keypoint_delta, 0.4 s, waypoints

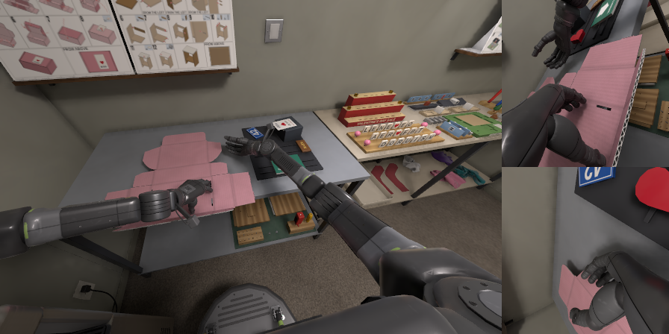R -100 480 621, -96 -16 21, 1 78 63, 50, tips 15 14 124, 21 79 125, 4 80 125, -13 80 121, -27 82 109. L -186 560 345, -5 98 21, -51 16 -85, 89, tips 15 4 125, 21 -99 126, 4 -100 125, -12 -100 122, -28 -100 105. Base. Head -12 44. Camera 1381, 1 73 68, 100 -1 0

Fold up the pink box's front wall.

R488500500t499500500i500500500m500500500r500500500l500500500 L502506479491503536497476536t501503499i500500500m500501500r500500500l500500500 B500500500
